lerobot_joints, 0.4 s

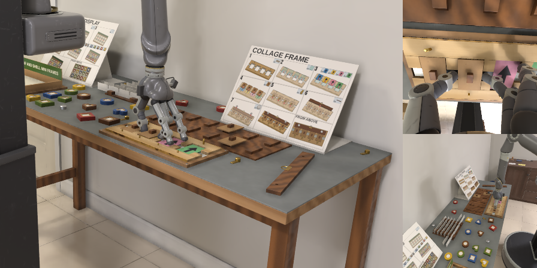R joints 8 55 -4 121 44 6 44, 454 -82 31, 0 0 -100, -18 -98 0, 53, tips 0 -39 176, 30 108 169, 0 37 178, -30 108 169. Torso joints 923. Base. Camera -802 -980 539, 82 47 -32, 51 -86 6
{"j1.pos": 7.8, "j2.pos": 55.3, "j3.pos": -4.1, "j4.pos": 121.4, "j5.pos": 43.6, "j6.pos": 5.9, "j7.pos": 44.1, "grip.pos": 35, "thumb_x.pos": 0.0, "thumb_y.pos": -39.2, "thumb_z.pos": 175.6, "index_x.pos": 30.3, "index_y.pos": 108.5, "index_z.pos": 169.2, "middle_x.pos": 0.0, "middle_y.pos": 37.3, "middle_z.pos": 177.9, "ring_x.pos": -30.3, "ring_y.pos": 107.8, "ring_z.pos": 169.4, "t1.pos": 923.3, "forward.pos": 0.0, "left.pos": 0.0, "turn_left.pos": 0.0}

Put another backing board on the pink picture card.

{"j1.pos": 7.5, "j2.pos": 55.0, "j3.pos": -4.4, "j4.pos": 121.5, "j5.pos": 43.5, "j6.pos": 6.1, "j7.pos": 44.1, "grip.pos": 38, "thumb_x.pos": 0.0, "thumb_y.pos": -41.4, "thumb_z.pos": 175.7, "index_x.pos": 30.3, "index_y.pos": 118.5, "index_z.pos": 162.2, "middle_x.pos": 0.0, "middle_y.pos": 40.1, "middle_z.pos": 177.9, "ring_x.pos": -30.3, "ring_y.pos": 117.8, "ring_z.pos": 162.4, "t1.pos": 923.3, "forward.pos": 0.0, "left.pos": 0.0, "turn_left.pos": 0.0}
